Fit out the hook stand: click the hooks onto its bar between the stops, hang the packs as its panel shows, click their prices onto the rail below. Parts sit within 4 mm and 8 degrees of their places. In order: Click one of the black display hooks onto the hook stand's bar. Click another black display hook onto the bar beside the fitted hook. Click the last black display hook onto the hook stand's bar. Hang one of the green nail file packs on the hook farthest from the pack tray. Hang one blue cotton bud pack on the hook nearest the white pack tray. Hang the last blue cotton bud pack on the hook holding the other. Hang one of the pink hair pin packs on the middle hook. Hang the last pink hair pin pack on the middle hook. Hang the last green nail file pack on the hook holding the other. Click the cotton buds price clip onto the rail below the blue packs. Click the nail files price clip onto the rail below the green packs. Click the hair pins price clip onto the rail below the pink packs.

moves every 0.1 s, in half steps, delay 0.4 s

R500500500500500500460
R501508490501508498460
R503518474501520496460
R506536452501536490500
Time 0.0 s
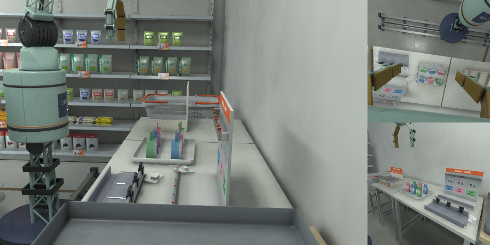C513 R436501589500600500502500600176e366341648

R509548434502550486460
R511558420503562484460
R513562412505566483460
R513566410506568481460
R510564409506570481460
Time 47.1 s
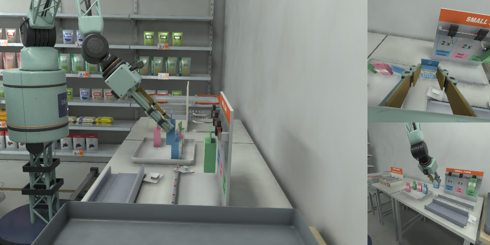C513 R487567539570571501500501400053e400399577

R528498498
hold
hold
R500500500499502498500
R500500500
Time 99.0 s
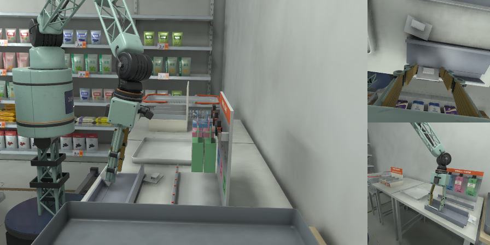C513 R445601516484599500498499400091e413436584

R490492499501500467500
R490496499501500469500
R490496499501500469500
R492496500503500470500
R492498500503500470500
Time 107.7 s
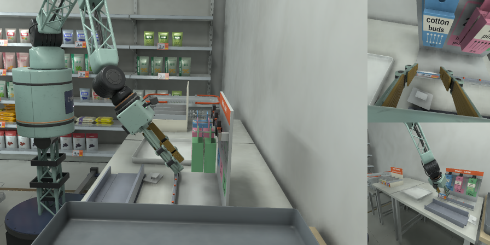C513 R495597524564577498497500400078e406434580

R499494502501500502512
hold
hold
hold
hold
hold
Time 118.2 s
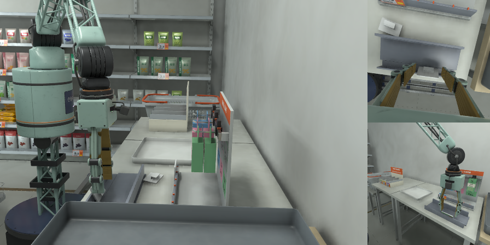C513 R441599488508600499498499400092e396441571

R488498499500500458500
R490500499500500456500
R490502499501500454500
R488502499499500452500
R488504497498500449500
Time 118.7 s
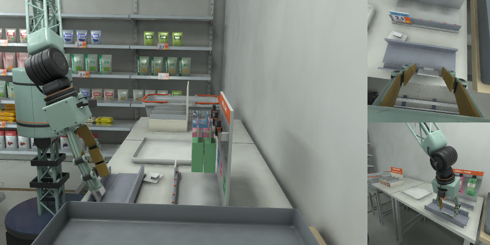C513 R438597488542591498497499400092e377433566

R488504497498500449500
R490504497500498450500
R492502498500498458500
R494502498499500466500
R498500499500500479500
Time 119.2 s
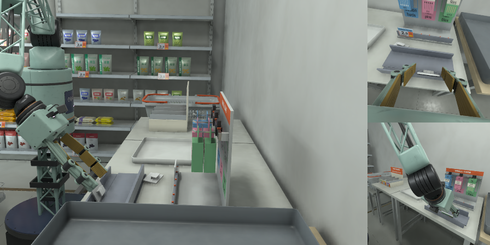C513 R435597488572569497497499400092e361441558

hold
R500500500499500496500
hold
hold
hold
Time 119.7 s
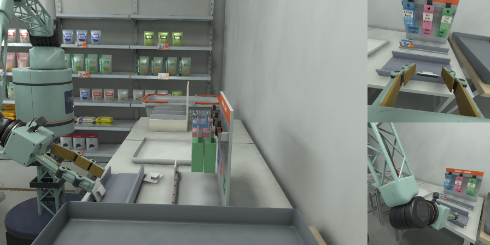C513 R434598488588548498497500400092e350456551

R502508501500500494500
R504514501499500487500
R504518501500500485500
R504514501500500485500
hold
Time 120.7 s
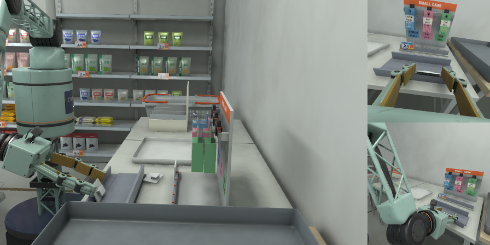C513 R435601488593538498497500400092e348467549

hold
hold
hold
hold
R500500500500500500493
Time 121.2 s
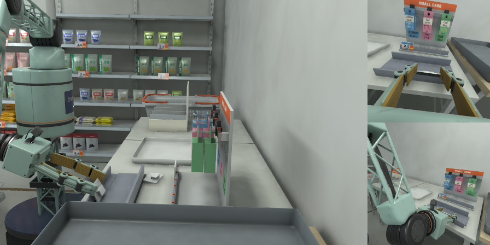C513 R435601488593538498497500400079e348467549

R500500500500500500504
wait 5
R509482498499500502500
R520464497500500506500
R542446500501500519500
R562442495500500529500
R582452484501500534500
R590468470501500532500
R597484459501500527500
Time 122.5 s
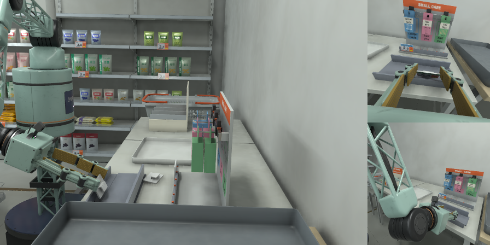C513 R437597488592540497497500400078e349463550

R599490453500502523500
R599494452498504522500
R597496453496504522500
R594496456496504520500
R590502461497504518500
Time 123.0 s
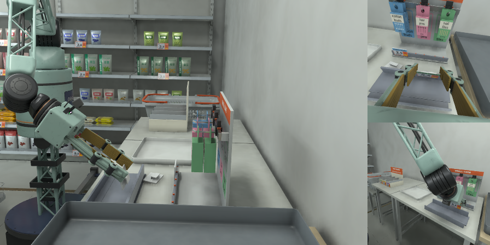C513 R459587482579562500499501400078e367448558

R577506470497504512500
R564512481
R548514491496502499500
R537516496
R521510500
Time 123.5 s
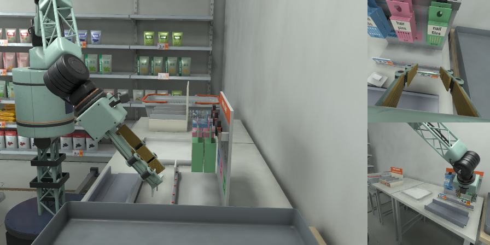C513 R483587471565576500498502400078e386457562

hold
R500500500
hold
hold
hold
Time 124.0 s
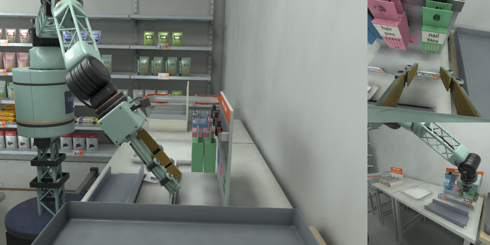C513 R493590469564577498497500400078e394467563

hold
R498506499
R498512501
R498514501499500498500
R499512502
R502506501
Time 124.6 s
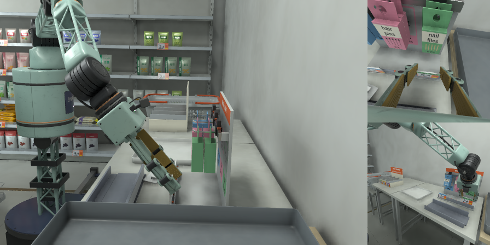C513 R493590469564577498497500400078e394467563

R506506500
R504510499
R500516500
R498522499
R498522499
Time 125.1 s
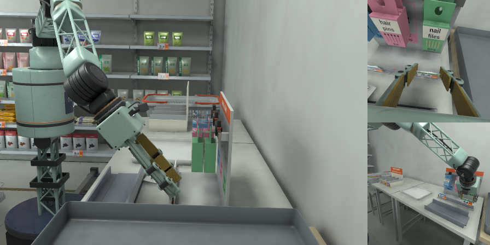C513 R493592469565576498497500400078e393468563

R500516500
hold
hold
hold
R502516501
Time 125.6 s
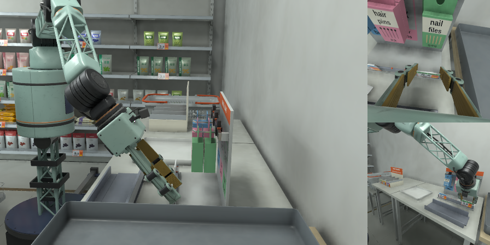C513 R493597469565576498497500400078e394472562

R504528501
R504530501
hold
hold
R501514502
R499504502
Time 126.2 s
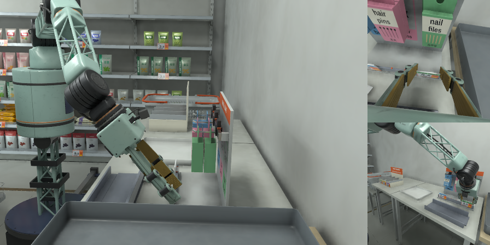C513 R493597469565576498497500400078e394473562

R499500502
R499496502
hold
hold
R499496502500500500512
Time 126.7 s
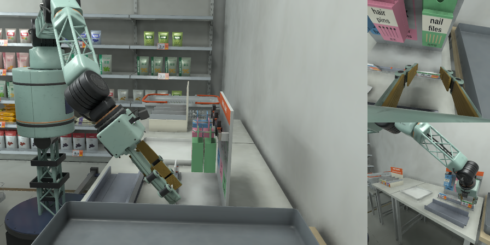C513 R493597469565576498497500400078e394472562

hold
hold
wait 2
R500500500
hold
hold
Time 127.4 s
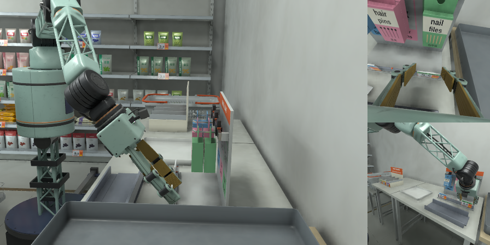C513 R493597469565576498497500400090e394472562

hold
R490480499
R479458502501500502462
R466434511
R461432528501500502500
R464458558500504506500
R473492588501508511500
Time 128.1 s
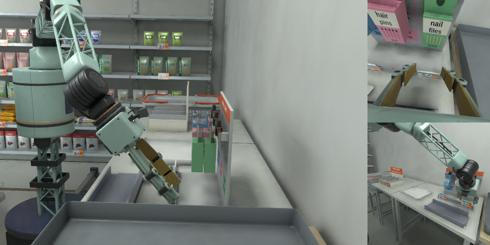C513 R492594469565576498497499400090e393470562

R482518605502510513500
R483524610504510516500
R484522608504510516500
R487524609504510516500
R486526608504510514500
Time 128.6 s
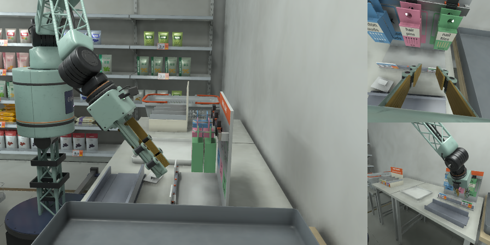C513 R483585483562578494492499400052e391445567

R486524608504508514500
R485526602504508514500
R487522596504508514500
R489520576505506512500
R493514554504504507500
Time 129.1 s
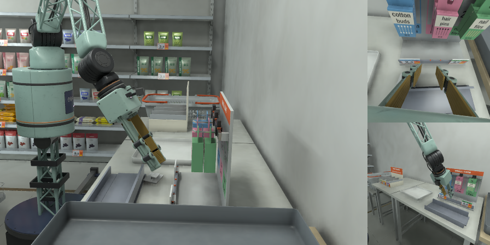C513 R478590509554583488481498402052e397426579

R496508530
hold
hold
hold
hold
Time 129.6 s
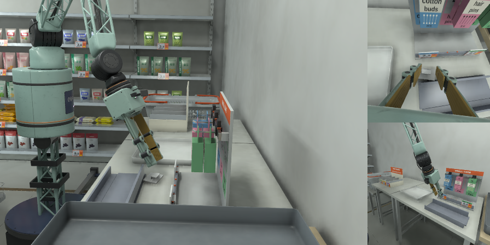C513 R475595528546587485475497403052e404418588

hold
R502516501500498494494
R504528501498498487500
R505538497496500486500
R506534493496500491500
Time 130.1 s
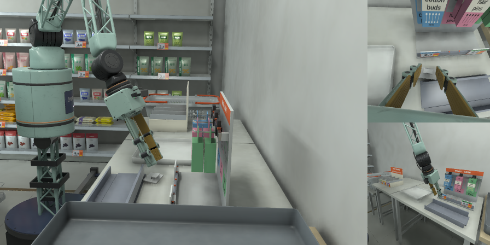C513 R475595529546588486475498403052e404417588

R506534495499500496500
R507532496
R505524497
R502514499
hold
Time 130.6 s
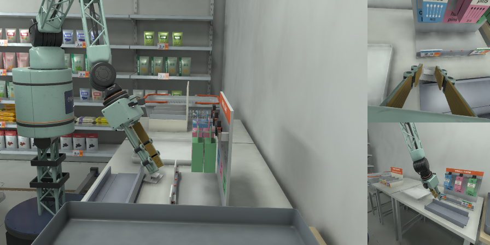C513 R476602528553584485476498403046e404424584

hold
R500500500500500500488
hold
R500500500
hold
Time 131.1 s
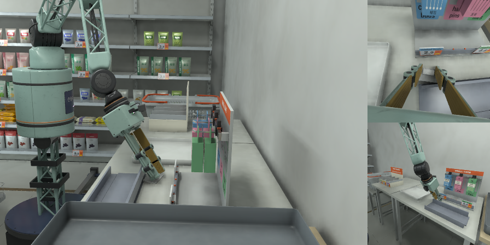C513 R477606528553583485476498403046e405429582

hold
hold
R500478500
R500456500
R500438500
R498438499
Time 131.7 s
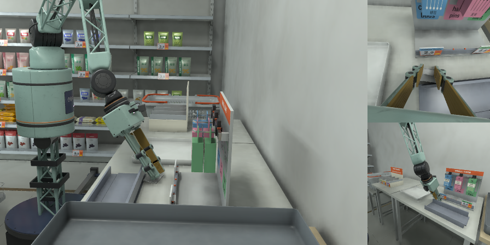C513 R477606528553583485476498403039e405429582

R492448498502498507500
R485462496503498511500
R485484494504498516500
R488494492501498517500
R491498493501496517500
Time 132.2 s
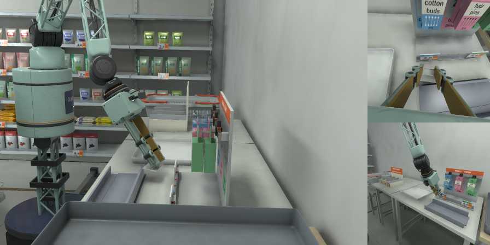C513 R477594528553584485476498403039e403420586

R491502495501496517500
R489502495503498518500
R487504496503498518500
R485504494501498517500
R485506494501496519500
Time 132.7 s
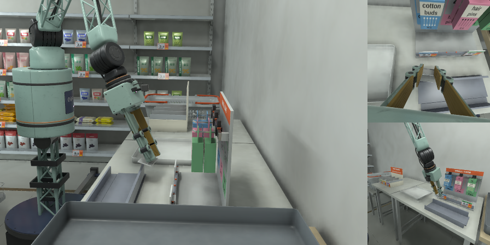C513 R474590526542590488479497402039e403415589

R483506493502496521500
R479508492504498524500
R476510491505496526500
R472512488505494533500
R468512487504494538500
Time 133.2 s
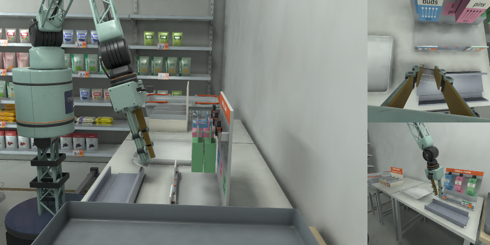C513 R470591525528596492482497402039e405416590

R467512484503494540500
R467512486503494540500
R467514484504494538500
R466514488505494541500
R468512487505492541500
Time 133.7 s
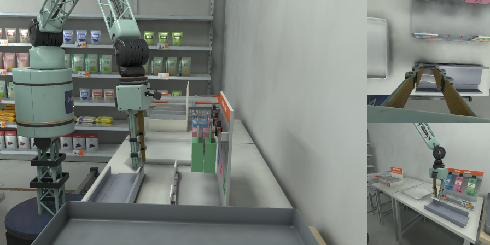C513 R463594521503600497488497401039e411423590

R472514490505492539500
R473516492504492537500
R476520495502494530500
R478526496500496521500
R480530498501498513500
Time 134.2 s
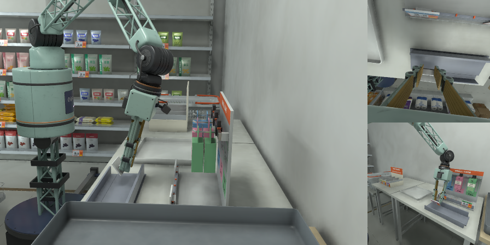C513 R455596517470596501494499400039e420439588

R482534499
R485532500
R487524501
R494514500501500498521
hold
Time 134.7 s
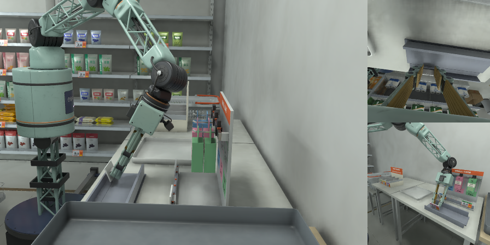C513 R449602515453588501497500400039e427457587

R498504501
R498504501
hold
hold
hold
